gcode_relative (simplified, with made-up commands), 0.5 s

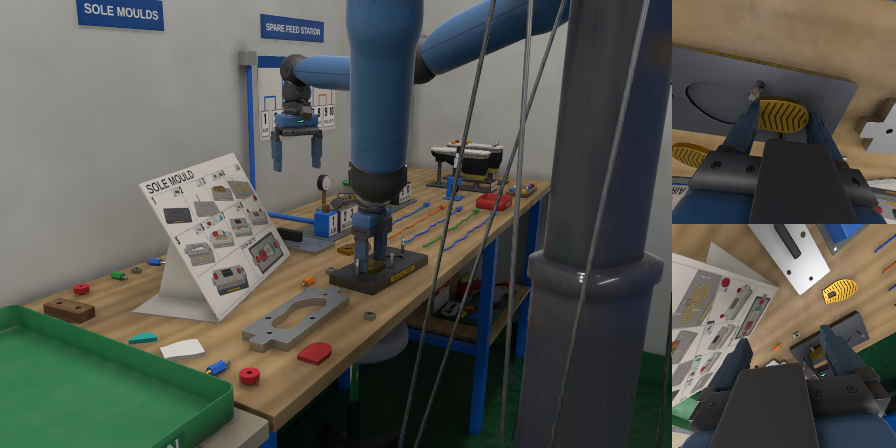R 673 51 246, 0 0 -100, -2 -100 0, 94. L 465 -32 42, 0 0 -100, -40 92 0, 65. Base. Camera -564 667 477, 83 -49 -27, -51 -86 1

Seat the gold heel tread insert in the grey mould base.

T2 G91 G1 X0.3 Y0.1 Z-6.5 A0.0 B0.0 C0.0 S50.7
